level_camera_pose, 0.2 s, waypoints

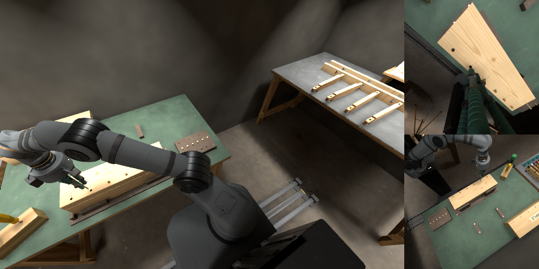R -514 660 253, 0 100 0, -48 0 88, 7. Base. Camera 867, 0 78 62, 100 0 0
R371665313500600500452500588007 B500500500

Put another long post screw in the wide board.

R372666313500600500452500588000
